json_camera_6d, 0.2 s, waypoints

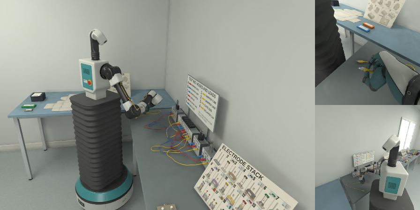R -139 82 1893, -41 90 15, -44 -34 83, 1, tips 18 35 106, 20 55 107, 6 46 62, -10 43 56, -22 42 50. Base. Camera 846, 4 -93 -37
{"arm": {"position": [-0.139, 0.082, 1.893], "rotation": [-0.798, -0.273, -0.538, -0.441, -0.344, 0.829], "gripper": 0.001, "thumb": [0.018, 0.035, 0.106], "index": [0.020, 0.055, 0.107], "middle": [0.006, 0.046, 0.062], "ring": [-0.010, 0.043, 0.056], "little": [-0.022, 0.042, 0.050]}, "base": [0.000, 0.000, 0.000]}

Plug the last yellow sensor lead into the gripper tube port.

{"arm": {"position": [-0.136, 0.082, 1.892], "rotation": [-0.803, -0.278, -0.528, -0.429, -0.346, 0.834], "gripper": 0.000, "thumb": [0.018, 0.044, 0.101], "index": [0.021, 0.046, 0.102], "middle": [0.006, 0.046, 0.062], "ring": [-0.010, 0.042, 0.055], "little": [-0.022, 0.042, 0.050]}, "base": [0.000, 0.000, 0.000]}
